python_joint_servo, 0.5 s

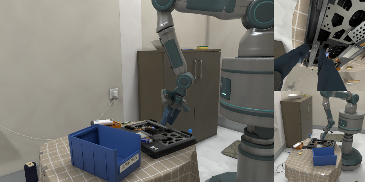R joints 6 72 129 9 -46 34, 431 -69 64, 40 -15 -90, 70 69 19, 32. Torso joints 118. Camera 421 968 420, 14 -97 -18, -99 -14 -3
arm.servo_j([0.103, 1.252, 2.253, 0.156, -0.802, 0.594])
arm.gripper.move(0.032)
torso.move(0.118)

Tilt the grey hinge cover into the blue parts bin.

arm.servo_j([0.109, 1.308, 2.213, 0.150, -0.818, 0.594])
arm.gripper.move(0.026)
